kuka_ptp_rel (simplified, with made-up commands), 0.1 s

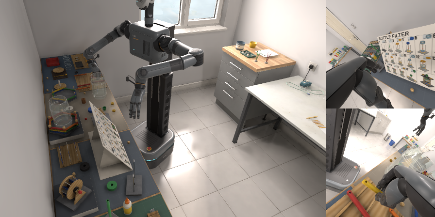R joints -43 57 15 119 95 -69 -84, 260 -406 81, 0 -1 -100, 22 97 -1, 4, tips 16 36 123, 24 57 125, 6 57 124, -13 42 57. L joints 50 91 -55 111 -122 67 -108, 543 340 272, 0 1 -100, -87 -50 0, 96, tips 17 13 122, 29 -106 123, 6 -107 125, -18 -107 121. Torso joints 770. Base. Camera 1332 1136 1143, -64 -47 -61, -63 78 6

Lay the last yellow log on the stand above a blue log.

R: PTP_REL {A1 4.15, A2 1.72, A3 -2.03, A4 -1.99, A5 0.96, A6 -2.62, A7 -1.71}
R: GRIP(0.0)
L: PTP_REL {A1 -0.02, A2 0.07, A3 0.01, A4 0.06, A5 0.02, A6 -0.03, A7 0.02}
